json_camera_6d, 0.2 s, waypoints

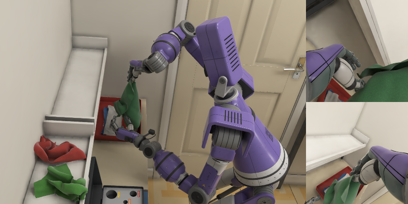R -101 -102 1640, -33 69 65, -39 -72 57, 0, tips 15 39 125, 25 47 125, 6 50 127, -10 43 56. L -156 80 1719, -28 -70 66, 95 -11 30, 36, tips 15 -21 124, 24 -72 126, 6 -73 126, -10 -40 66. Base. Camera 1305, 9 -80 -59
{"right": {"position": [-0.101, -0.102, 1.640], "rotation": [-0.862, 0.062, -0.504, -0.386, -0.724, 0.572], "gripper": 0.000, "thumb": [0.015, 0.039, 0.125], "index": [0.025, 0.047, 0.125], "middle": [0.006, 0.050, 0.127], "ring": [-0.010, 0.043, 0.056]}, "left": {"position": [-0.156, 0.080, 1.719], "rotation": [0.137, -0.710, -0.691, 0.949, -0.106, 0.297], "gripper": 0.036, "thumb": [0.015, -0.021, 0.124], "index": [0.024, -0.072, 0.126], "middle": [0.006, -0.073, 0.126], "ring": [-0.010, -0.040, 0.066]}, "base": [0.000, 0.000, 0.000]}

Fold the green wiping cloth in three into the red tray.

{"right": {"position": [-0.101, -0.102, 1.640], "rotation": [-0.862, 0.061, -0.504, -0.386, -0.723, 0.572], "gripper": 0.000, "thumb": [0.017, 0.062, 0.115], "index": [0.021, 0.039, 0.122], "middle": [0.005, 0.037, 0.119], "ring": [-0.010, 0.042, 0.056]}, "left": {"position": [-0.160, 0.071, 1.729], "rotation": [0.137, -0.711, -0.690, 0.949, -0.107, 0.297], "gripper": 0.036, "thumb": [0.015, -0.021, 0.124], "index": [0.024, -0.072, 0.126], "middle": [0.006, -0.073, 0.125], "ring": [-0.010, -0.040, 0.066]}, "base": [0.000, 0.000, 0.000]}
